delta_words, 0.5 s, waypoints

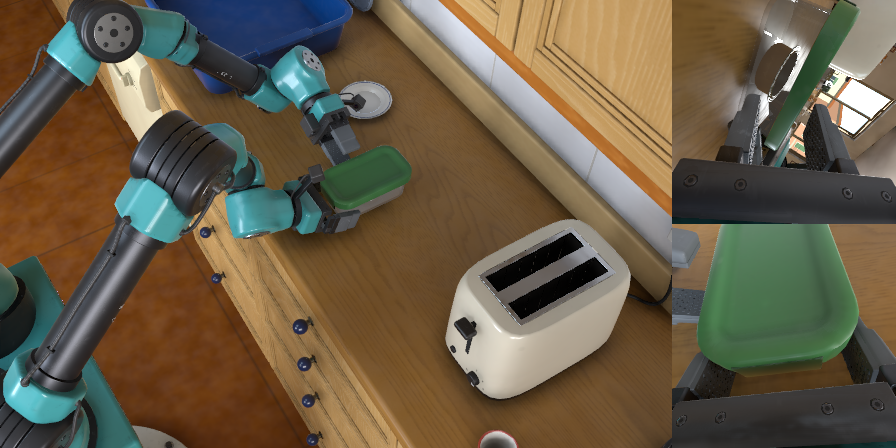R -24 1210 1000, 80 38 46, 50 0 -87, 94. L -10 1174 1092, 47 39 -79, 36 -90 -23, 42. Camera 1237, -2 79 61, 100 2 0

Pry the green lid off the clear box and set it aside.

R right 5 down 2 away 4 tipaway 0 close 40 L right 1 down 4 near 1 cw 1
